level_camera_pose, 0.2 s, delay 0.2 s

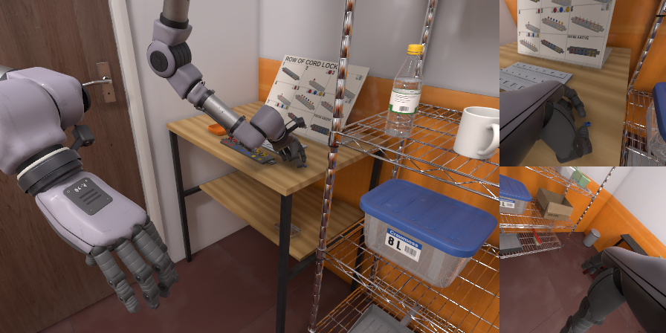R -159 303 308, 0 100 0, 94 0 -35, 96, tips 15 -12 123, 26 105 124, 5 106 125, -16 106 122, -40 102 103. L 166 466 920, 47 87 -17, -16 -11 -98, 5, tips 15 -31 108, 22 -61 109, 5 -43 74, -11 -40 66, -27 -38 59. Base. Camera 1273, 0 45 89, 100 1 0
R460576327500600500594500465096t500500500i500500500m500500500r500500500l500500500 L541617480547587483484489402005t500500500i500500500m500500500r500500500l500500500 B500500500

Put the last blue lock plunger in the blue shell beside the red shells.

L542618480547587483484489402006m500500499
